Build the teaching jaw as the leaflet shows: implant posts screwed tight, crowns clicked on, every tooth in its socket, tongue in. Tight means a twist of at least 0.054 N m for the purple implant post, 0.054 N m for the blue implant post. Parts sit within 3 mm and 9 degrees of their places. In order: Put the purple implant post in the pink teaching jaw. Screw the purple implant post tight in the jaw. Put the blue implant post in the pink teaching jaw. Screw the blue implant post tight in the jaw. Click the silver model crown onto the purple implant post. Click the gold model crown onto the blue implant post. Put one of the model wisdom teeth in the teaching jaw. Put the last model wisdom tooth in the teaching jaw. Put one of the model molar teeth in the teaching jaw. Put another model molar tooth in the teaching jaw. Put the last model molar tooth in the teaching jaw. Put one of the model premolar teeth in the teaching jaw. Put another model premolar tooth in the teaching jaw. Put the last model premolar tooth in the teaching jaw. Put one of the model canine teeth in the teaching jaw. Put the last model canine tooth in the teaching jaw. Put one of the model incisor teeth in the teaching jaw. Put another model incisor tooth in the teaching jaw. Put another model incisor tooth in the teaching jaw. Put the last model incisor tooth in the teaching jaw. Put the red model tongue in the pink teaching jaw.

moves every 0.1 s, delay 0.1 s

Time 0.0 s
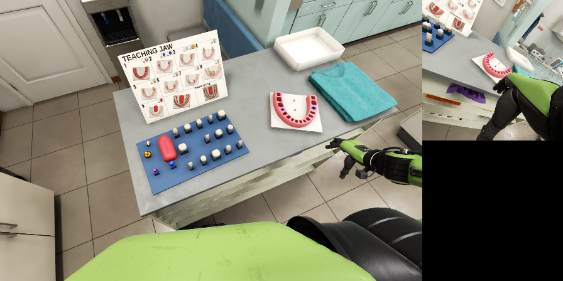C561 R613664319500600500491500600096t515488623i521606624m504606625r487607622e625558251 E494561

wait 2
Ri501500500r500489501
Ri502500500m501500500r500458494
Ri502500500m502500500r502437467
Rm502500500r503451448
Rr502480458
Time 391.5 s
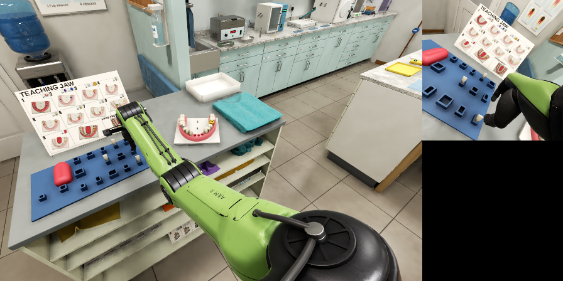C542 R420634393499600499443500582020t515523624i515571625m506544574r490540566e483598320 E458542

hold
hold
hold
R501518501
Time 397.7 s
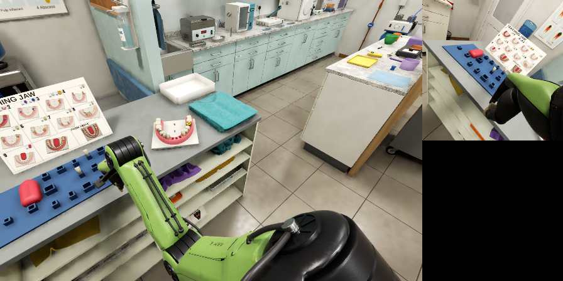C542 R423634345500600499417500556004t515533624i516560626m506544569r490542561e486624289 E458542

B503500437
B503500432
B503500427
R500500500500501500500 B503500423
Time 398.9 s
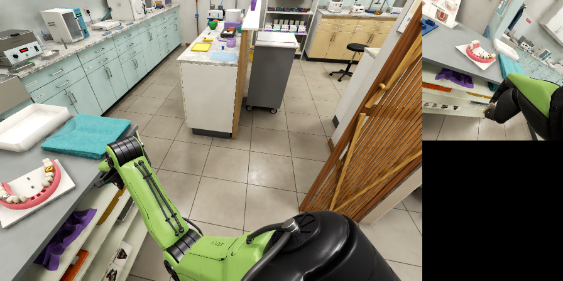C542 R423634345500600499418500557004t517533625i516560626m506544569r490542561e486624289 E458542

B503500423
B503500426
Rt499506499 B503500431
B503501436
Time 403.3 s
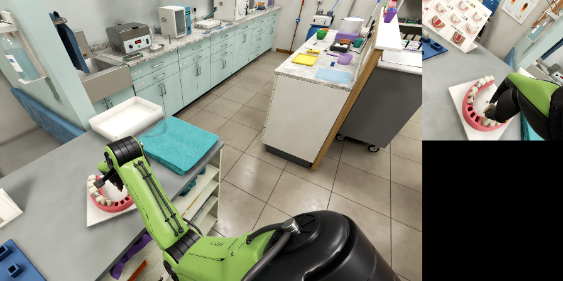C542 R422634345499600499417500556004t516533625i516560626m506544569r490542561e485624289 E458542

R502511500500500499500
R503521500500499498500
R503524500
R502521500
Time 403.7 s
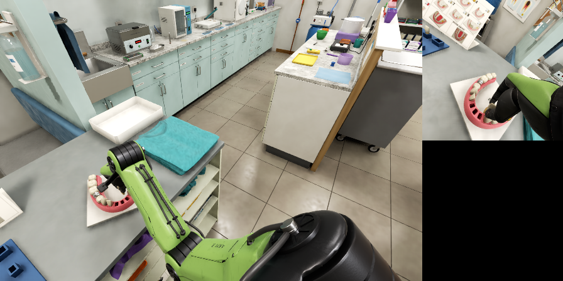C542 R423641345501600499417502555004t516533625i516560626m506544569r490542561e488626287 E458542

R501513500501500500500
hold
hold
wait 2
R500502501
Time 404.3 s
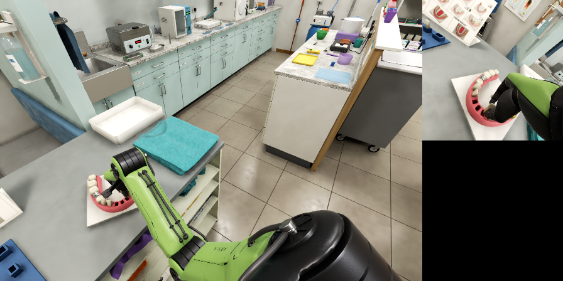C542 R424644345501600500417501555004t516533625i516560626m506544569r490542561e489627286 E458542

R500505501
R500510500
R500512500
R501513500
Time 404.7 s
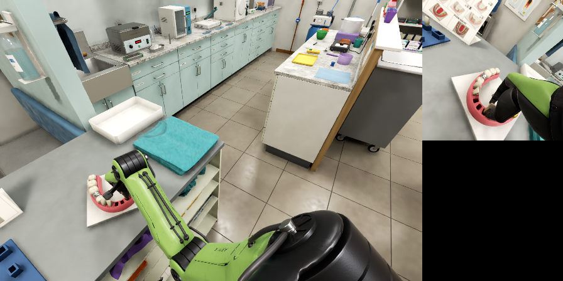C542 R423648345502600500417501555004t516533625i516560626m506544569r490542561e490628285 E458542

R501513500
R500511500
R499508500
R500504500500500500500
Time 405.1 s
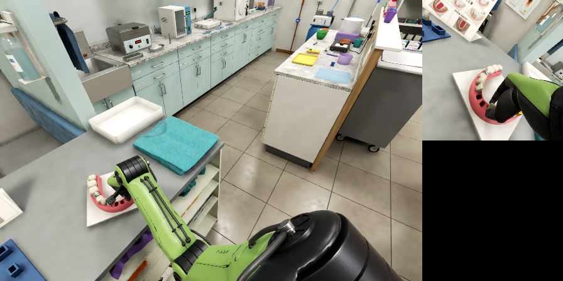C542 R424652345502600500417501555004t516533625i516560626m506544569r490542561e491629284 E458542

hold
hold
hold
R500501500
hold
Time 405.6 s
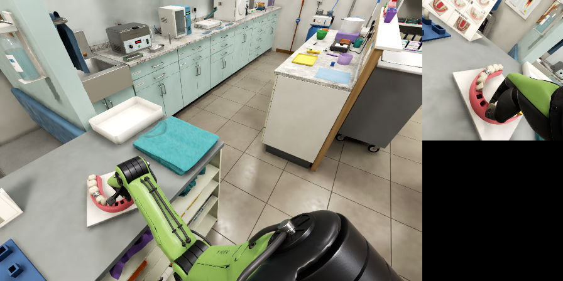C542 R424652345502600500417501556004t516533625i516560626m506544568r490542561e491629284 E458542

hold
Rt500503499i500497500
Rt501500500i500499500
Rt500498500i500501500
Rt500497500i500503499
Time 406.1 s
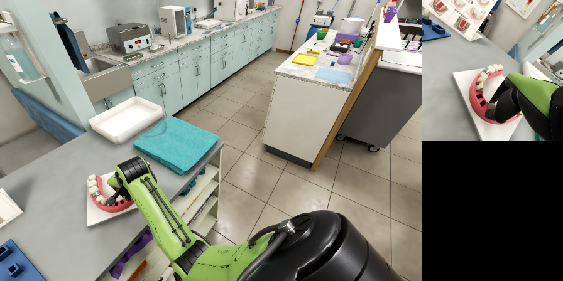C542 R424652345502600500417501556005t516532625i516560626m506544568r490542561e491629284 E458542

Rt500496500i500504500
Rt500493500i500509500m500500502r500500501
Rt499492500i499508500r500499503
Rm500500502r500499504
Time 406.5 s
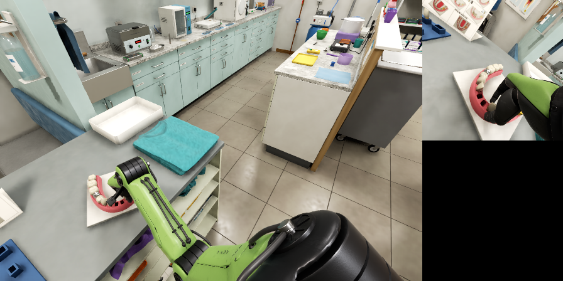C542 R424653345502600500417501556015t516526625i516567626m506544569r490541561e491629284 E458542

Rt499498500m500500502
Rt500500499m500500502r500500502
Rm500500502
Rm500500502
hold
Rm500500502
hold
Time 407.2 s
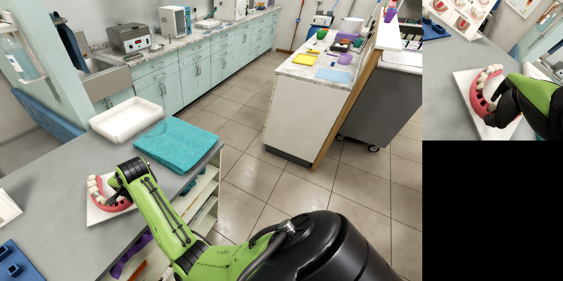C542 R424653345502600500417501556020t515523624i515571625m506544574r490541565e491629284 E458542

hold
R500495500
R500488500
R500477500
R500464500
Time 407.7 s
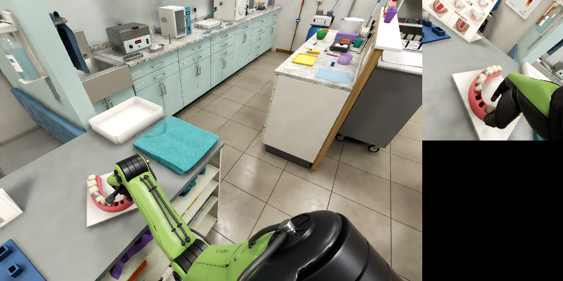C542 R424649345502600500417501555020t515523624i515571625m506544574r490541565e491629285 E458542

R506462509499504500500
R517469526499511499500
R528481540499518499500
R534492547499521499500
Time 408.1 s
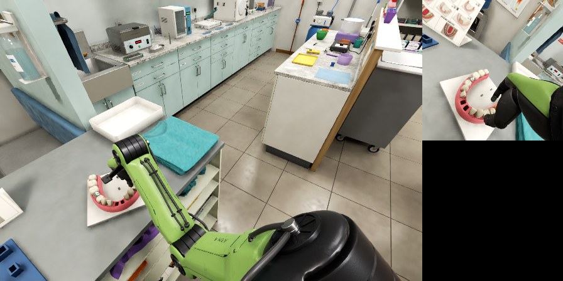C542 R429635353502600500423502564020t515523624i515571625m506544574r490541565e489625293 E458542

R537499549500522499500
R538499549500523500500
R539500548500523500500
R540500548501523500500
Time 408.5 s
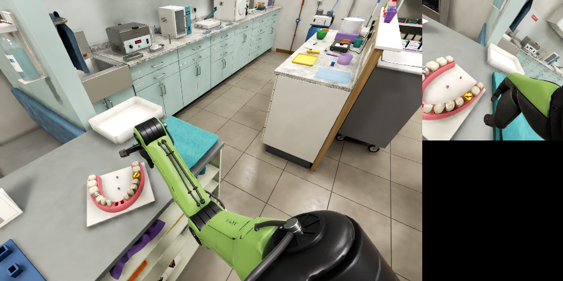C542 R446634375502600497453503588020t515523624i515571625m506544574r490541565e501621309 E458542

R542500548501523501500
R542499547501523502500
R542499545501522502500
R543500544501522503500
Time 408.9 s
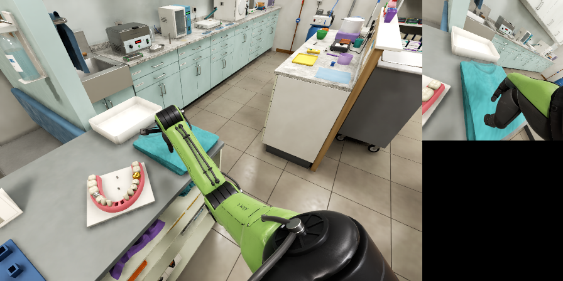C542 R461634393499600498482502598020t515523624i515571625m506544574r490541565e508617318 E458542

R541500539501520503500
R536499532501517503500
R525499521502512502500
R512500509501506501500
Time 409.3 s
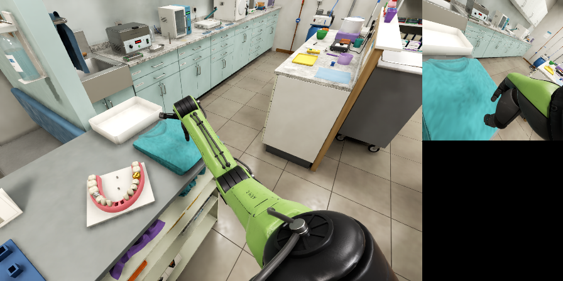C542 R477634409495600499510501600020t515523624i515571625m506544574r490541565e516610326 E458542

hold
hold
hold
R501500500
hold
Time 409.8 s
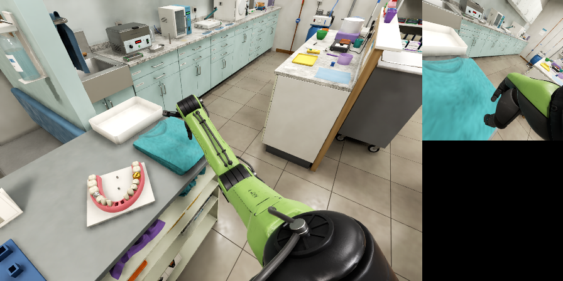C542 R479634410494600500513501599020t515523624i515571625m506544574r490541565e518609327 E458542

R501500500
hold
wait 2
B500500502
B499500508
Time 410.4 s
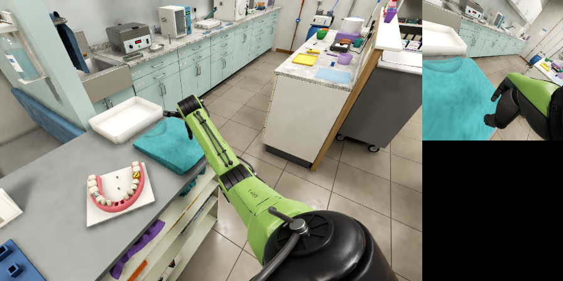C542 R479634410494600500513501599020t515523624i515571625m506544574r490541565e518609327 E458542

B497500517
B496500526
R499499499 B495500535
R498499499 B494500543
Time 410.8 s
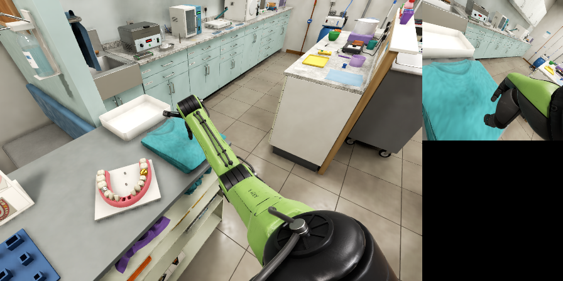C542 R479634410494600500513501599020t515523624i515571625m506544574r490541565e518609327 E458542

B493500550
B492500557
B491499563
R499500499 B490499568
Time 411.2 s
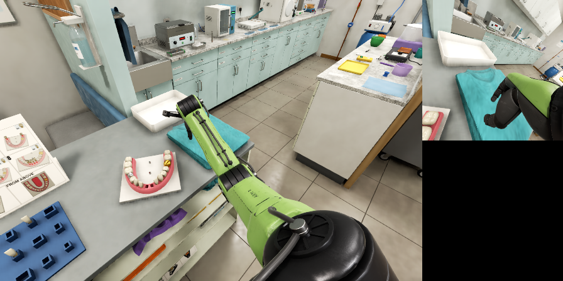C542 R479634410494600500513501599020t515523624i515571625m506544574r490541565e517609327 E458542

R499500499500499500500 B489499573
B489499576
B489499579
B488499581
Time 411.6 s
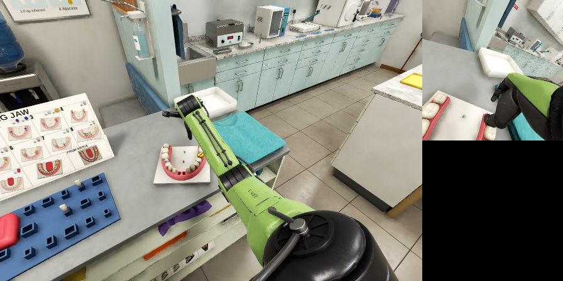C542 R479634410494600500512501599020t515523624i515571625m506544574r490541565e517609327 E458542

R499500500 B488499582
B488499582
B489499581
B489499580
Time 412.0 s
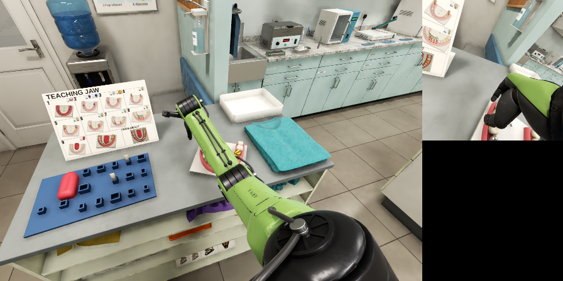C542 R478634410494600500512501599020t515523624i515571625m506544574r490541565e517609327 E458542

B489499576
B489499571
B490499567
B491499562
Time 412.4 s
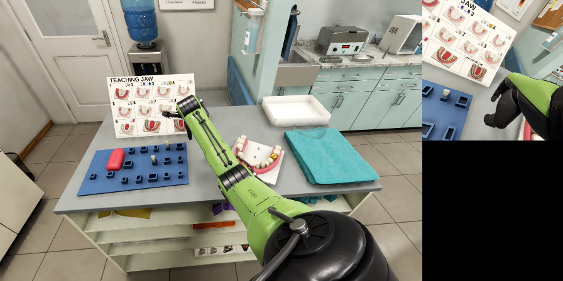C542 R478634410494600500512501599020t515523624i515571625m506544574r490541565e517609327 E458542

R500500500 B492499555
B493499548
R501500500 B495499540
B496499532
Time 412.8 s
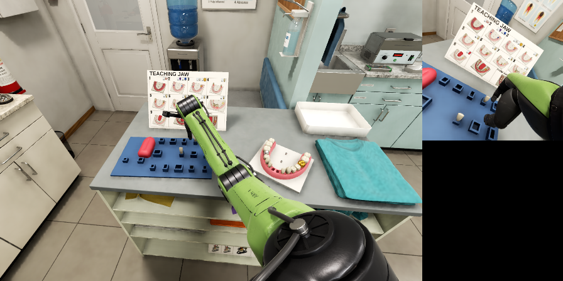C542 R479634410494600500512501599020t515523624i515571625m506544574r490541565e519609327 E458542

B497499524
R501500501500500500500 B498500515
B499500507
R501500500
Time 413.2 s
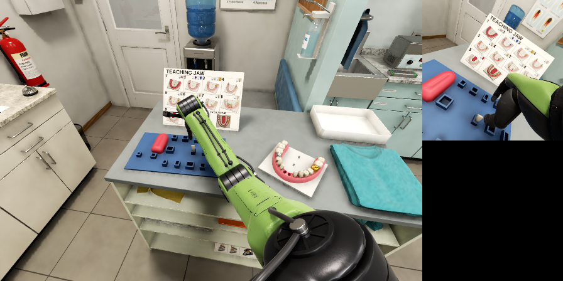C542 R479634410495600500512501599020t515523624i515571625m506544574r490541565e518609327 E458542

hold
hold
hold
R500518499500499500500
R501535499500498500500
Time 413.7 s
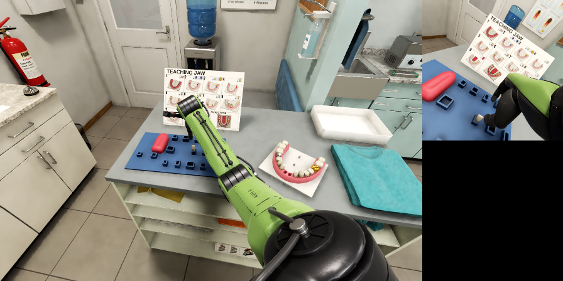C542 R479634410495600500512500599020t515523624i515571625m506544574r490541565e518610326 E458542

R501540499500498500500
R501534500
R500527500500500501500
R500518500
